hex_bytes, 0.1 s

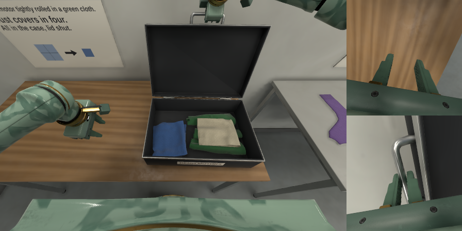R 130 179 595, 2 64 77, -3 77 -64, 12. L -270 418 241, 1 97 24, -3 24 -97, 40. Base. Head 0 54. Camera 626, 0 81 58, 100 0 0

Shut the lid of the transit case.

8008187E3800800800EA7800800800800800800A31800800800800800
